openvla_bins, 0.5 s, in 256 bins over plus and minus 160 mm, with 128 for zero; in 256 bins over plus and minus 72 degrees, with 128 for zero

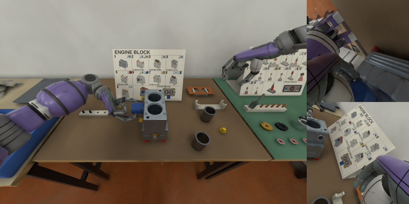R 317 -89 403, 0 71 70, -71 -50 50, 38, tips 15 20 124, 24 73 125, 6 74 125, -10 40 66. L -79 27 435, 100 1 2, 1 -94 33, 44, tips 15 -17 125, 24 -76 126, 6 -76 126, -10 -40 66. Base. Head 0 45. Camera 1265, 0 -71 -71

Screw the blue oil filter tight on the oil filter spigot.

128 128 128 128 128 128 103 128 128 128 128 128 128 128 128 128 128 128 128 128 129 128 224 127 129 69 130 104 120 127 139 125 128 139 124 128 128 124 128 128 128 128 128
